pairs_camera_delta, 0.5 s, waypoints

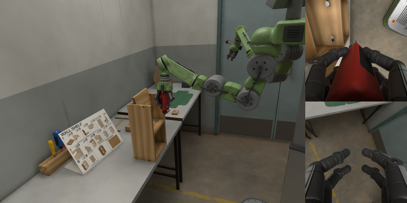R 672 -376 1798, -1 64 77, 62 -60 51, 21, tips 19 -19 147, 18 19 147, -18 19 147, -18 -18 147. L 72 22 1269, 2 95 30, 93 9 -36, 22, tips 20 18 145, 18 -20 146, -18 -16 145, -18 15 144. Base. Camera 862, -8 -93 -35

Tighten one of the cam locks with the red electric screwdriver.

R: position x=-1 y=+0 z=+1 thumb thumb_x=+0 thumb_y=+0 thumb_z=+0 index index_x=+0 index_y=+0 index_z=+0 middle middle_x=+0 middle_y=+1 middle_z=+0 ring ring_x=+0 ring_y=+0 ring_z=+0 | L: position x=-50 y=-1 z=+15 rotation rx=+0.0 ry=-0.1 rz=-0.1 grip=-15 thumb thumb_x=-2 thumb_y=-34 thumb_z=-21 index index_x=+0 index_y=+49 index_z=-35 middle middle_x=+0 middle_y=+44 middle_z=-33 ring ring_x=+0 ring_y=-43 ring_z=-32 | base forward=+0 left=+0 turn_left=+0.0
